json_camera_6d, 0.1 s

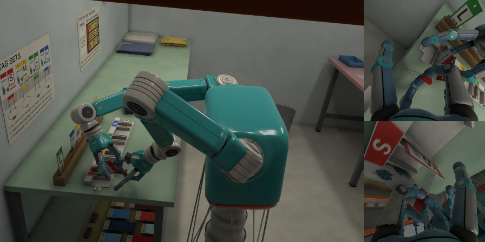R -246 161 1206, 44 87 23, 89 -40 -22, 0, tips 0 -6 112, 75 0 122, 0 6 111, -75 0 122. L -206 186 1171, -77 52 37, -63 -73 -28, 2, tips 0 9 111, 78 0 121, 0 -7 111, -77 0 121. Base. Camera 788, 8 -88 -46
{"right": {"position": [-0.246, 0.161, 1.206], "rotation": [0.101, -0.298, 0.949, 0.892, -0.395, -0.219], "gripper": 0.000, "thumb": [0.000, -0.006, 0.112], "index": [0.075, 0.000, 0.122], "middle": [0.000, 0.006, 0.111], "ring": [-0.075, 0.000, 0.122]}, "left": {"position": [-0.206, 0.186, 1.171], "rotation": [-0.120, 0.443, -0.888, -0.627, -0.728, -0.278], "gripper": 0.002, "thumb": [0.000, 0.009, 0.111], "index": [0.078, 0.000, 0.121], "middle": [0.000, -0.007, 0.111], "ring": [-0.077, 0.000, 0.121]}, "base": [0.000, 0.000, 0.000]}

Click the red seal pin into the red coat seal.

{"right": {"position": [-0.247, 0.161, 1.206], "rotation": [0.101, -0.299, 0.949, 0.892, -0.395, -0.220], "gripper": 0.000, "thumb": [0.000, 0.001, 0.106], "index": [0.075, 0.000, 0.122], "middle": [0.000, -0.003, 0.105], "ring": [-0.075, 0.000, 0.122]}, "left": {"position": [-0.221, 0.181, 1.166], "rotation": [-0.086, 0.457, -0.885, -0.483, -0.796, -0.364], "gripper": 0.000, "thumb": [0.000, 0.005, 0.107], "index": [0.076, 0.000, 0.122], "middle": [0.000, 0.000, 0.105], "ring": [-0.076, 0.000, 0.122]}, "base": [0.000, 0.000, 0.000]}
